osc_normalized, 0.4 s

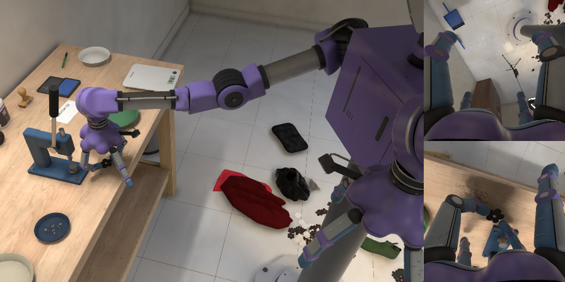R 793 -290 28, 2 -3 -100, 83 56 0, 34, tips 0 -27 163, 126 0 173, 0 27 163, -127 0 172. L 329 363 435, 0 0 -100, 0 -100 0, 195, tips 0 110 179, 110 0 179, 0 -110 179, -110 0 179. Camera 681 626 1007, -19 -69 -70, -97 22 4

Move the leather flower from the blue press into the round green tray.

[-0.012, -0.060, 0.121, 0.000, 0.000, 0.000, 0.80, 0.000, 0.000, 0.000, 0.000, 0.000, 0.000, 0.000, 0.000, 0.000, 0.000, 0.000, 0.000, 0.000, 0.000, 0.000, 0.000, 0.000, 0.000, -1.00, 0.000, 0.000, 0.000, 0.000, 0.000, 0.000, 0.000, 0.000, 0.000, 0.000, 0.000, 0.000]
